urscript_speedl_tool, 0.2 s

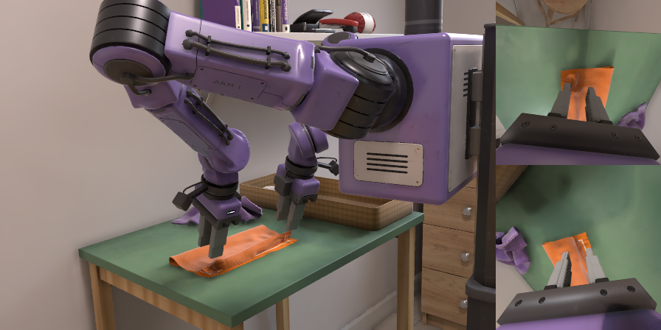R 72 347 1089, -22 94 28, 51 35 -79, 30. L -90 348 947, -19 94 27, -55 -33 77, 30. Base. Camera 1185, -1 20 98, 100 5 0

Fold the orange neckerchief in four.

speedl(in_tool([-0.076, -0.001, -0.016, -0.19, 0.19, 1.01]), a=5) # right
rq_move(163) # right
speedl(in_tool([-0.048, 0.084, 0.006, 0.40, -0.38, 0.85]), a=5) # left
rq_move(167) # left
set_base([0.000, 0.000, 0.00])
